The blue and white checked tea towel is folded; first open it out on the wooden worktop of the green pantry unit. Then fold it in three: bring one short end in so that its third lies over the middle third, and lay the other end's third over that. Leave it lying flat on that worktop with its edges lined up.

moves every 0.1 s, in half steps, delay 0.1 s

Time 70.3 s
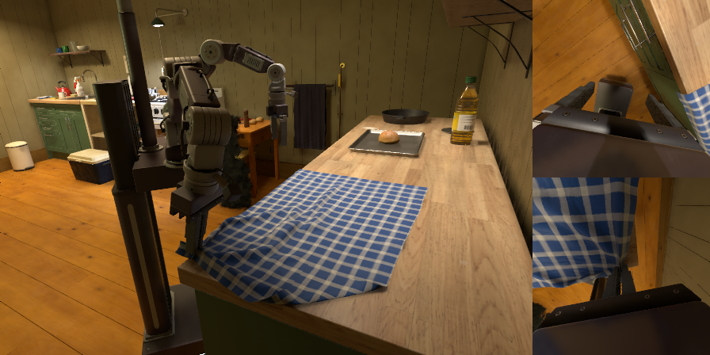C521 R458590392476596512455499411005e453507441 L510581567500600500528500404110e451492579

R499498502
hold
hold
hold
R497500501494500487500
R497500498486500473500
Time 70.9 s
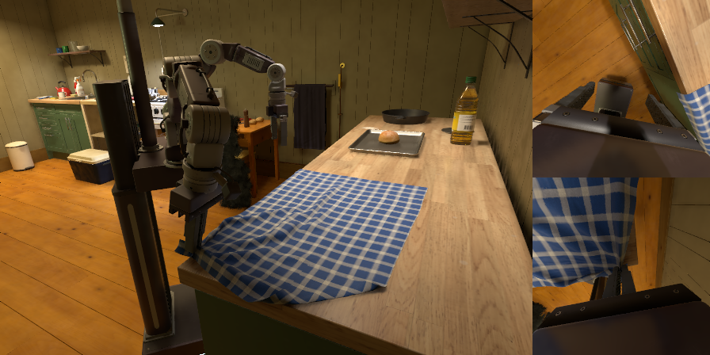C521 R458590392477597511455500411005e452505442 L510581567500600500528500404110e451492579

R496496500483500466500
R496496500484500467500
R497498501484500467500
R497498501484500467500
R496498500484500467500
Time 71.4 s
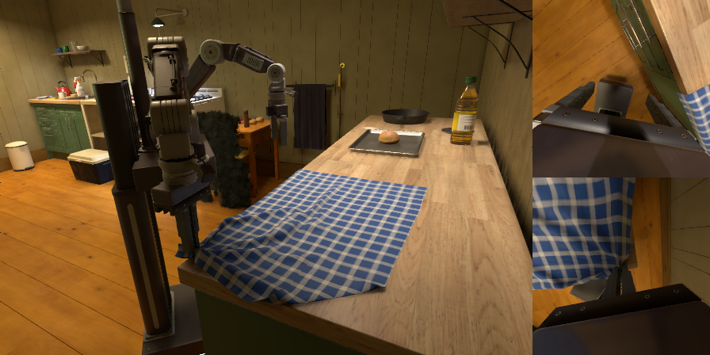C521 R457591391506600497455500411005e441494450 L510581567500600500528500404110e451492579

R495500501484500467500
R493500503483502466500
R492500502483502466500
R491502504484500467500
R492502505484498467500
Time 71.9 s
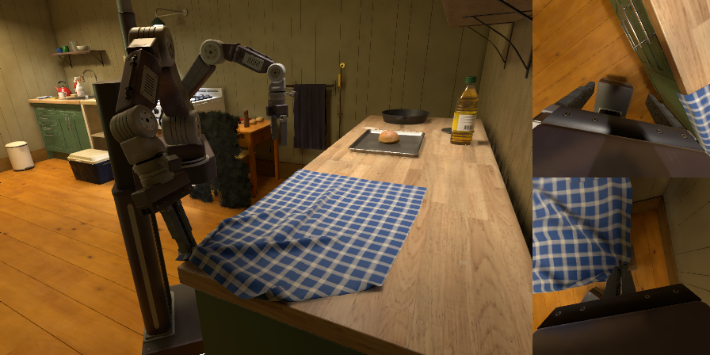C521 R456591391535592482454500411005e431490454 L510581567500600500528500404110e451492579

R493502503484500467500
R492500502484500467500
R491498504482500468500
R491498504482500471522
R496498502488500481500
